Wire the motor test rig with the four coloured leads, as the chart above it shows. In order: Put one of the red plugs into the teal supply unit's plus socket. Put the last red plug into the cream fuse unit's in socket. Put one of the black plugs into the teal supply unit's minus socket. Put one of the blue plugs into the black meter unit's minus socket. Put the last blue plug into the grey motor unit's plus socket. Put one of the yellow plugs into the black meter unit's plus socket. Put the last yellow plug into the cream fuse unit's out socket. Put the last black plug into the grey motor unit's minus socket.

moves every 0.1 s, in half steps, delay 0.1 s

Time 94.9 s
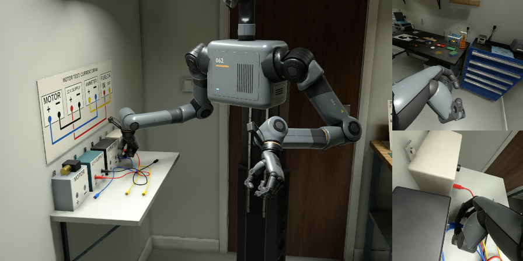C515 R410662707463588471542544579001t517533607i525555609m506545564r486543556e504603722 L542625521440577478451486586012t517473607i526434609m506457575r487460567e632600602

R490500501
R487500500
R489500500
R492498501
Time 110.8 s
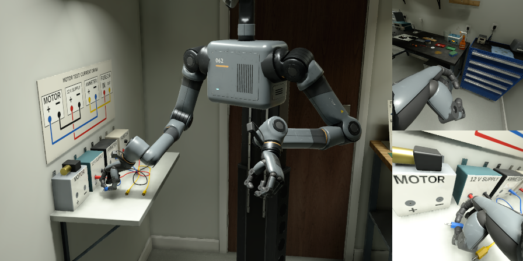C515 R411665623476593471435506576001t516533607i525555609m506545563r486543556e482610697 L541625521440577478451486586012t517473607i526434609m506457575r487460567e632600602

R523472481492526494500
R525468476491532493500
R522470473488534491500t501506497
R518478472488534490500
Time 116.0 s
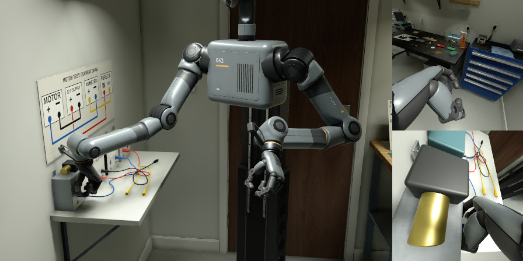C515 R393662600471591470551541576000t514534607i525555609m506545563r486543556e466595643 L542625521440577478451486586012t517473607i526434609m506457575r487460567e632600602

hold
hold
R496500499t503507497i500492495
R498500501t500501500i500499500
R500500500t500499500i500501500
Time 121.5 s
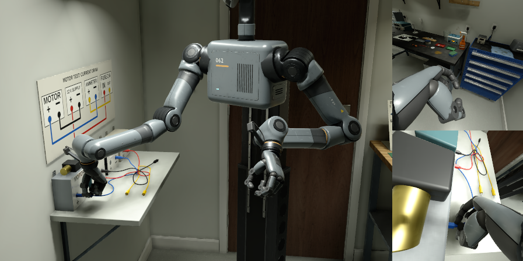C515 R398663600471591470551541576000t514544605i524548608m506545563r486543556e470598643 L542625521440577478451486586012t517473607i526434609m506457575r487460567e632600602

R501496496t502485503i502516501m500499510r500498506
R504494499t502483503i502517501m500499508r500499506 L497502499
R518484504t502484503i501514501m500500505r500500506
R541476507t501493501i500505501m500500502r500500504
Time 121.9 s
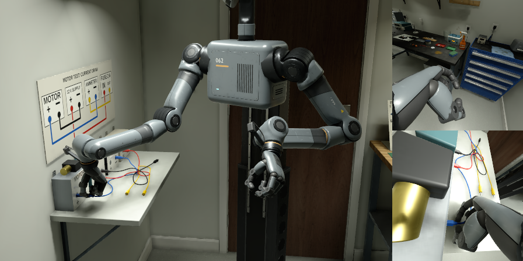C515 R398662599471591470550541576004t516532607i525561608m506543573r487540563e471598643 L542625521440577478451486586012t517473607i526434609m506457575r487460567e632600602

R553474507t501499500 L499498503
R554478504i500498500m500500501
R536488500
Rt500501500
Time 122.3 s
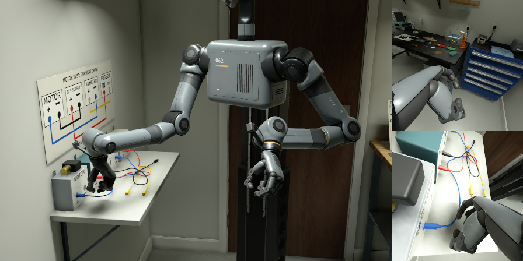C515 R408657600471591470550542576012t517526608i526566609m506543575r487540567e480603646 L541625521440577478451486586012t517473607i526434609m506457575r487460567e632600602

R499502498
hold
hold
R502500499 L504498501
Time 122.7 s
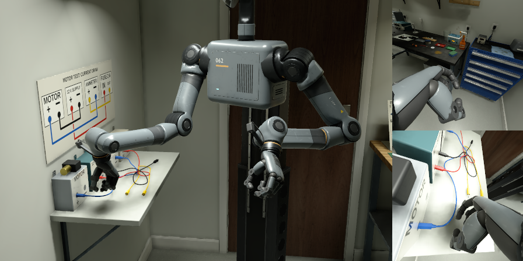C515 R409657600471591470550541576011t517527608i526565609m506544575r487540567e481604646 L541625521440577478451486586012t517473607i526434609m506457575r487460567e632600602

hold
L502500499
R500498500500498500500
R502496506501492502500
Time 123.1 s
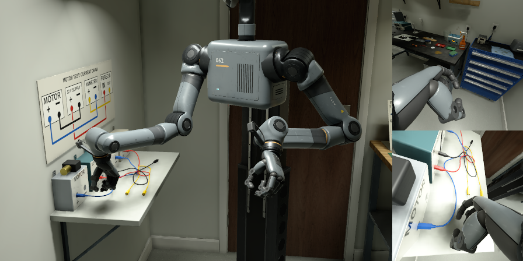C515 R410657599471591470551541576011t517527608i526565609m506544575r487540567e481604646 L542625521440577478451486586012t517473607i526434609m506457575r487460567e632600602

R507494513504486505500e506514528
R511490519505476507500e505522545
R515488524505470509500e511524549
R516488528505466509500
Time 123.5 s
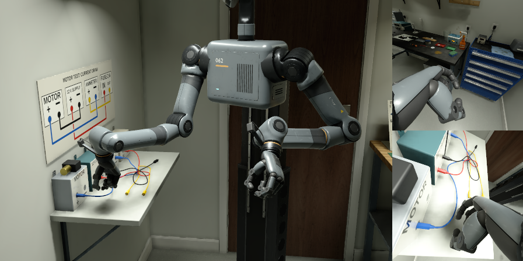C515 R411656602471591469541541582011t517527608i526565609m506544575r487540567e482606651 L541625521440577478451486586012t517473607i526434609m506457575r487460567e632600602

R516490526507466508500
R516496526508466510500e511518555
R516498526506466511500e509516561
R514500527505466509500e510514558
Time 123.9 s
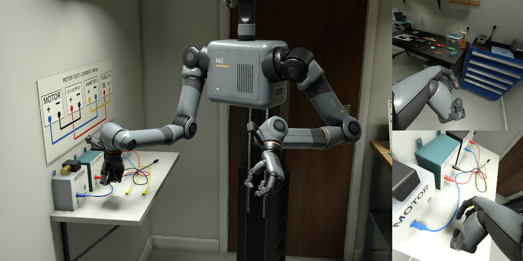C515 R414654607473590466516539591011t517527608i526565609m506544575r487540567e486611662 L542625521440577478451486586012t517473607i526434609m506457575r487460567e632600602

R516500526507466508500
R516500526507466508500
R516500526505466509500
R516500526505464509500
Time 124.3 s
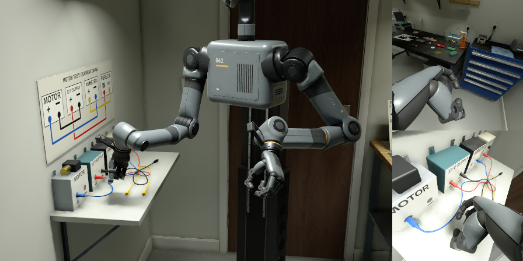C515 R418653613477590464490535593011t517527608i526565609m506544575r487540567e488613674 L542625521440577478451486586012t517473607i526434609m506457575r487460567e632600602

R516500526506464511500
R516500526506466511500
R516500526507466508500
R513500525507466508500
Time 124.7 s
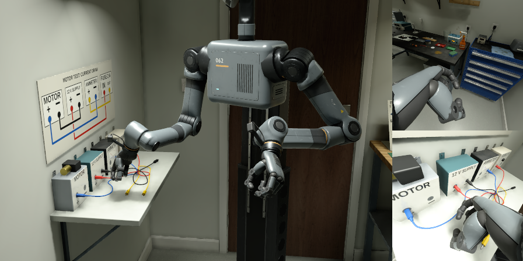C515 R421654618480590462463529588011t517527608i526565609m506544575r487540567e491614687 L542625521440577478451486586012t517473607i526434609m506457575r487460567e632600602

R513500525506466511500
R516500526506466511500
R516500526505466509500
R516500526505466509500
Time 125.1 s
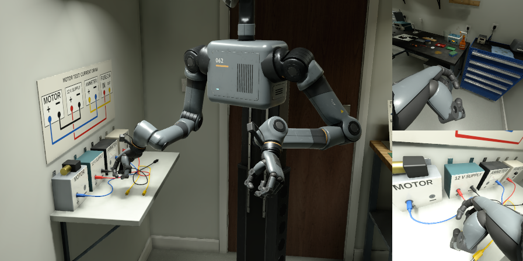C515 R425653624483591462440521577011t517527608i526565609m506544575r487540567e493612700 L542625521440577478451486586012t517473607i526434609m506457575r487460567e632600602

R516500526507466508500
R515506524507466508500
R515514524505466509500
R514528522505468509500
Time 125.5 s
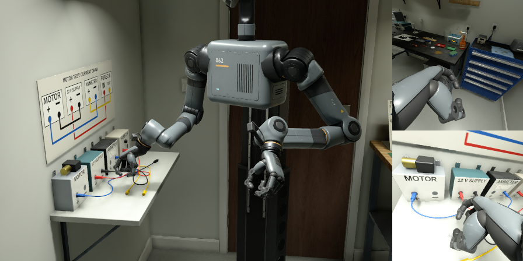C515 R428654630487592463421513560011t517527608i526565609m506544575r487540567e494607713 L542625521440577478451486586012t517473607i526434609m506457575r487460567e632600602

R514538521505472507500
R510542517502480506500
R508538512501486504500e497486520
R505522507
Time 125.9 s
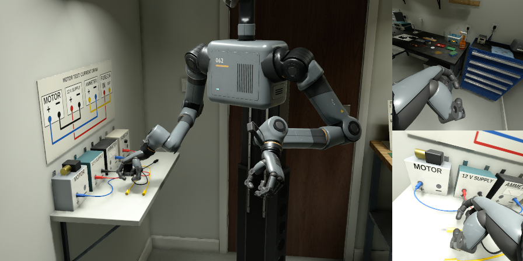C515 R431661634490592463410507543011t517527608i526565609m506544575r487540567e494602723 L542625521440577478451486586012t517473607i526434609m506457575r487460567e632600602

hold
R500500500500500500500
R500500500
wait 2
R492512496500494500500
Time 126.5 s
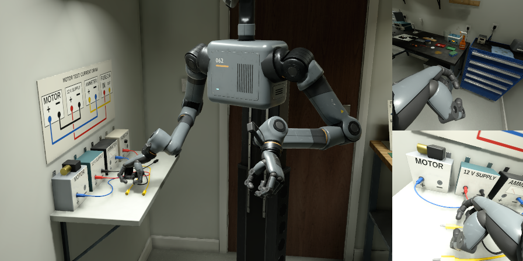C515 R432664635490593464408506540011t517527608i526565609m506544575r487540567e493600724 L542625521440577478451486586012t517473607i526434609m506457575r487460567e632600602

R487526494500490500500
R487536494500490500500
R490538497500492500500
R495530498
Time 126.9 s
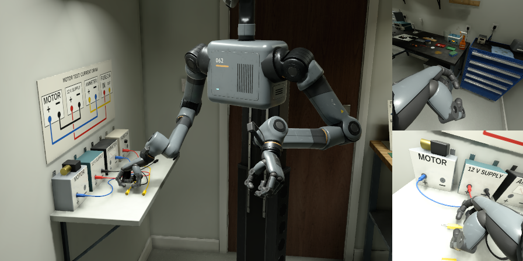C515 R430669634492593463406506535011t517527608i526565609m506544575r487540567e492601723 L542625521440577478451486586012t517473607i526434609m506457575r487460567e632600602

R499520498 L500500500
R502512499
hold
hold
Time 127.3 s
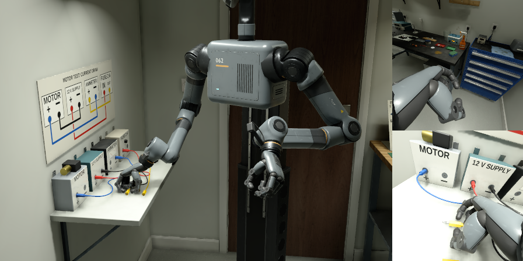C515 R429674634493593463406506533010t518528607i526565609m506544575r487540567e491602722 L542625521440577478451486586012t517473607i526434609m506457575r487460567e632600602

hold
Rt500503500i500495500
hold
Ri500495500
